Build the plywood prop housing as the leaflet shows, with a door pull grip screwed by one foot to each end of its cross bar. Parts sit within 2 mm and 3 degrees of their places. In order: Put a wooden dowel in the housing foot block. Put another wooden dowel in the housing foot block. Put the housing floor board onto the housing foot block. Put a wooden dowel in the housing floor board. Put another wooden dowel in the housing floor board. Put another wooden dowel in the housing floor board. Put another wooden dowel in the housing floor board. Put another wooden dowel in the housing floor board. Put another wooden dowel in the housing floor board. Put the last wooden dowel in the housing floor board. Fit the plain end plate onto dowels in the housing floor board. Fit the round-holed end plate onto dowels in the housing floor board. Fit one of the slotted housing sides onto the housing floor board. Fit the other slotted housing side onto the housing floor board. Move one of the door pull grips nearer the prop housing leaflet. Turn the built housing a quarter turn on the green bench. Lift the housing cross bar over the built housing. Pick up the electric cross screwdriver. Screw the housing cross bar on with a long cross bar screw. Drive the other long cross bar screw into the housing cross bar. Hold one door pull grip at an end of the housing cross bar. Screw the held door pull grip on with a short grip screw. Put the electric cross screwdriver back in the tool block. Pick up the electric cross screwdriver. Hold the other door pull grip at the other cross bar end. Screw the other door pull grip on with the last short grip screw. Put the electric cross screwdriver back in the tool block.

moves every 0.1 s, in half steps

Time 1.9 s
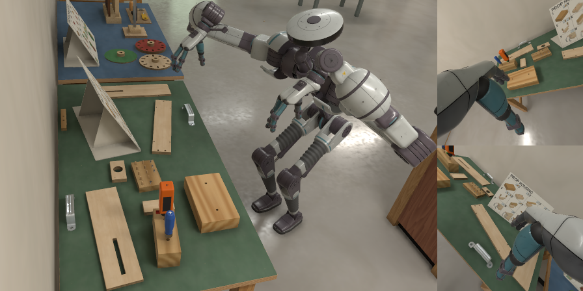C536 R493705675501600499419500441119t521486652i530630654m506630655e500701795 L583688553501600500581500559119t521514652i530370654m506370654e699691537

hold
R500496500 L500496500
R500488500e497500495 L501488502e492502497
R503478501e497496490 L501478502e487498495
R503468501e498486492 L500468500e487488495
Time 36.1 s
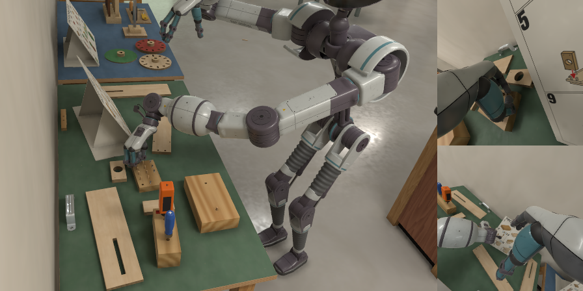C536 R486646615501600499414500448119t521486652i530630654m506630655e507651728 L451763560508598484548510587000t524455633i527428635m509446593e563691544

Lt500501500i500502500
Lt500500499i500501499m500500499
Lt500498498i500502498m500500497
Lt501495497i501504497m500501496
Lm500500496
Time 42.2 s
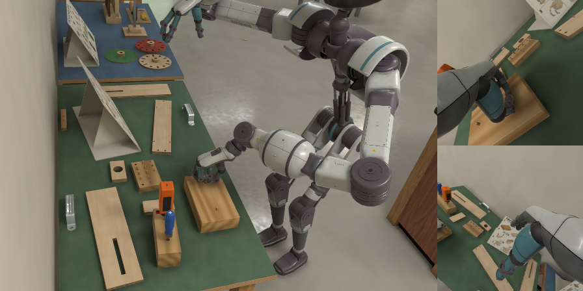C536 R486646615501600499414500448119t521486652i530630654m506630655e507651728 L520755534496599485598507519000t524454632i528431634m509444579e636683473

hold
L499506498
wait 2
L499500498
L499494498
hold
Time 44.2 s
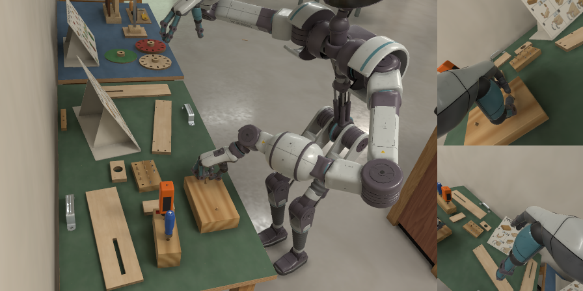C536 R486646615501600499414500448119t521486652i530630654m506630655e507651728 L520751534490599497598511519003t525459632i527426635m509445579e642682470

Lt499499501m500502509
Lt499497501i500502500m500500511
Lt499494500i500505500
hold
L502500499t500496500i501505500
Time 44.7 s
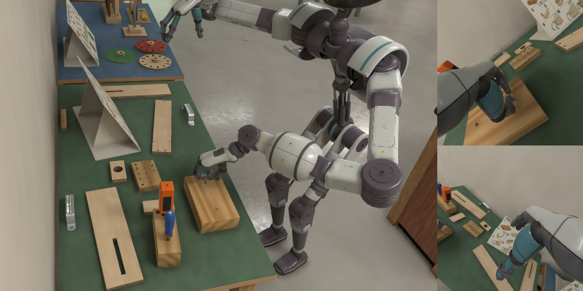C536 R486646615501600499414500448119t521486652i530630654m506630655e507651728 L520751534490599498598510519000t524454633i527429635m509446592e643682470

Lt500497500i501505500
L500500500t500497500i500501500
L500502500t500496500i500499500
L500508500t501497497i501505497m500500499
L500516500t502493495i502510495m500501496
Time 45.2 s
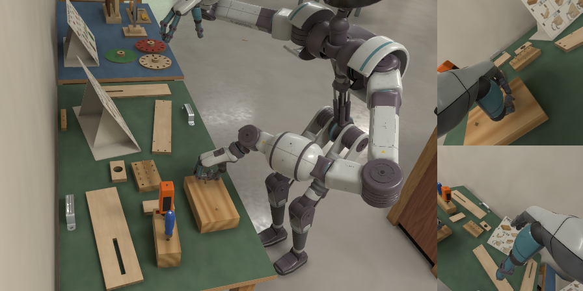C536 R486646615501600499414500448119t521486652i530630654m506630655e507651728 L520751534490599498598510519000t524452634i527430636m509445593e643682470

L500522500t502489493i502514492
L500528500i502513493m500500496
L500530500m500500496
L500534500m500500496
L502538499m500500496
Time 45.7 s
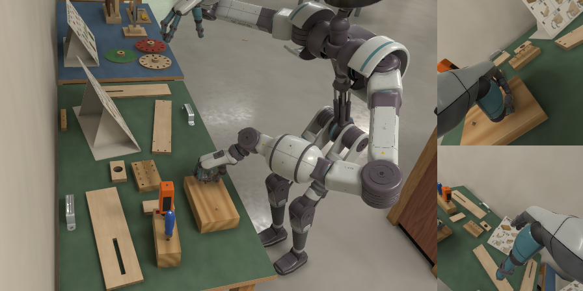C536 R486646615501600499414500448119t521486652i530630654m506630655e507651728 L520754534489599498597511519000t524453632i527431635m509446586e643684471

L502540499
L500540500m500500496
L502538499
L502538499t503488496m500500496
hold
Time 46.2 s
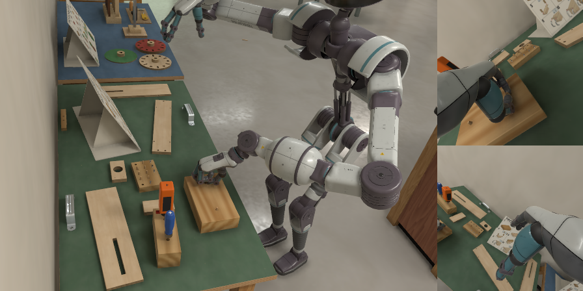C536 R487646615500600499414500448119t521486652i530630654m506630655e507651728 L520756534489599498597511519000t523453631i527431634m509446581e643685472

Li502513495m500499498
hold
L502534499t502491498i502510497
L500520500t501497499i501504499
L500502500t500501500i500501500m500501501e499492498
L500480500i500499500e499482494
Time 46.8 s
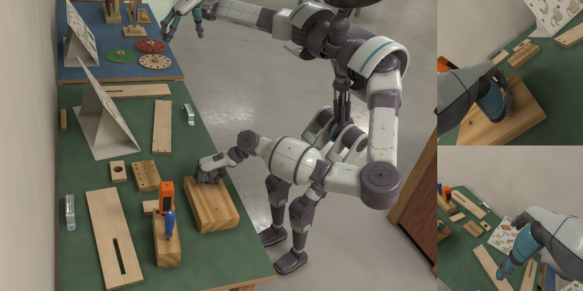C536 R486647615501600499414500448119t521486652i530630654m506630655e507652728 L520756534490599498598510519000t523453631i528430634m509445579e643685471

L501458502t500501500e501476493
L503446501t500501499i500499499e501476493
L501448502t500502500i499496500m500500502e500474491
L503468501t501503502i499496501m500500507
L498480501m500500508
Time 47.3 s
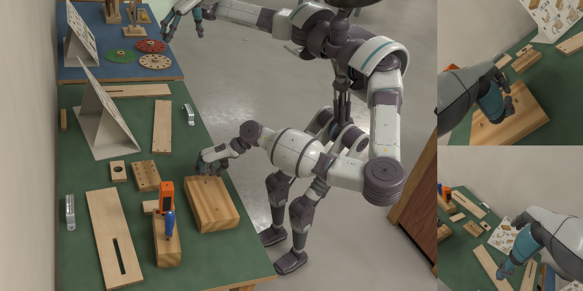C536 R486646615501600499414500448119t521486652i530630654m506630655e507651728 L520745535490599497598511519000t523456631i527427634m509446582e643679470

L497490499t501502502i500498501m500500508
Lm500500506
L500498500m500499505
hold
Lt500501500
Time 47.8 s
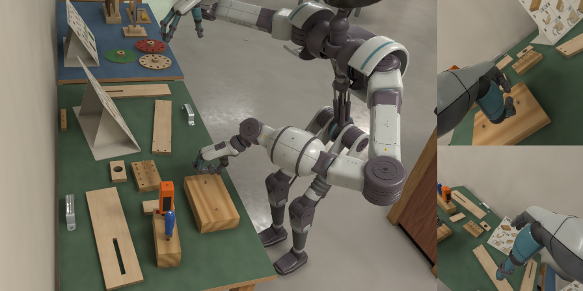C536 R486646615501600499414500448119t521486652i530630654m506630655e507651728 L520744534490599498598511519002t524458633i527425635m509446592e643678469

hold
hold
hold
L501510502t500496500i500503500
L501518502t500495500i500505500
L501524502
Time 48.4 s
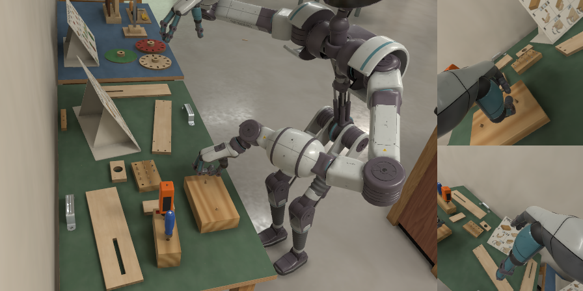C536 R486646615501600499414500448119t521486652i530630654m506630655e507651728 L520746535490599498598510519000t524456633i527427635m509445593e643679470

L500522500t500496500i500505500
L500520500i500505500
L500514500t500497500
L500510500t500497500i500503500
L500506500t500496500i500502500
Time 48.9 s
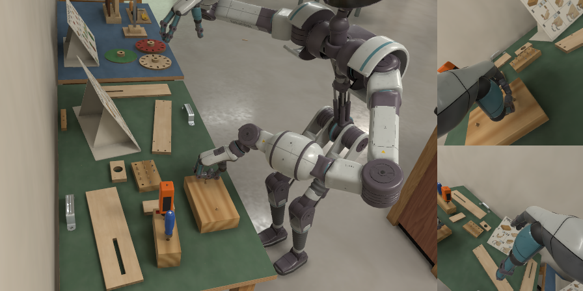C536 R486646615501600499414500448119t521486652i530630654m506630655e507651728 L520750535490599498598510519000t524451633i528433636m509445593e643682470

Lt500499499i500502499
Lt501495497i501507497m500500498
Lt501498498i501504498m500501496
Lt501499499i501502499
Lm500500496
Li500502499m500500496
